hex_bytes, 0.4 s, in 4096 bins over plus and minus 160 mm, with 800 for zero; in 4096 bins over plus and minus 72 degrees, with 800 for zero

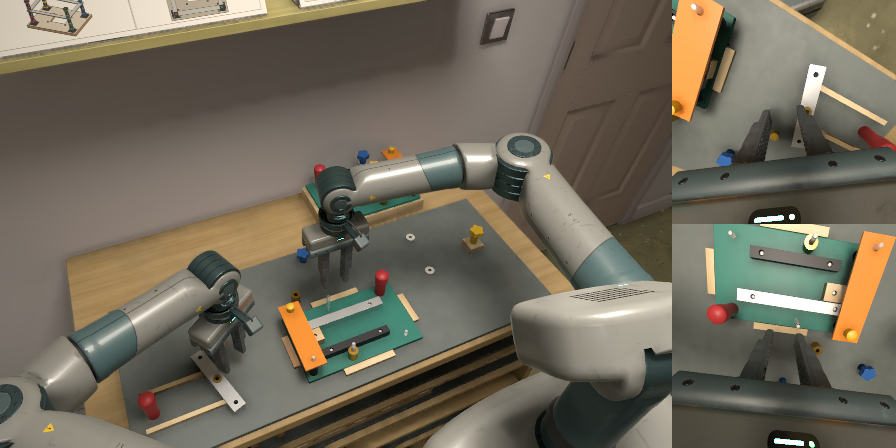R 23 910 710, 1 100 -1, -91 1 -41, 35. L -182 947 536, 0 100 1, -49 1 -87, 41. Base. Camera 1014, 2 72 69, 100 -3 0

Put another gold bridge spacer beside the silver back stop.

6ABAA299B800800800BA27D592D86680480191BADE800800800
